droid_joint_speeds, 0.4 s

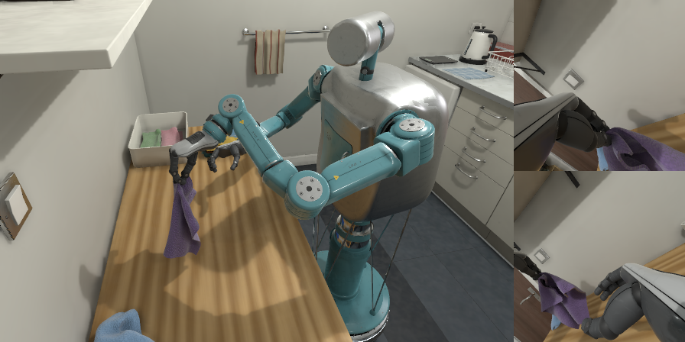R joints 22 44 -38 121 12 -20 115, 499 -81 180, 25 95 -17, 97 -26 0, 44, tips 15 17 124, 21 76 126, 4 77 125. L joints 82 15 -57 92 11 -107 68, 640 131 299, 32 14 -94, -84 -41 -35, 0, tips 15 -38 125, 22 -51 126, 5 -40 121. Torso joints 277. Base. Camera 604 815 772, -20 -80 -56, -97 24 0

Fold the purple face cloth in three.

[0.00, 0.00, 0.00, 0.00, 0.00, 0.00, 0.00, 0.54, 0.000, 0.000, 0.000, 0.000, 0.000, 0.000, 0.000, 0.000, 0.000, 0.79, -0.02, -0.65, -0.21, 1.00, -0.31, 0.81, 1.00, 0.000, 0.000, 0.000, 0.000, 0.000, 0.000, 0.000, 0.000, 0.000, 0.001, 0.000, 0.000, 0.000]
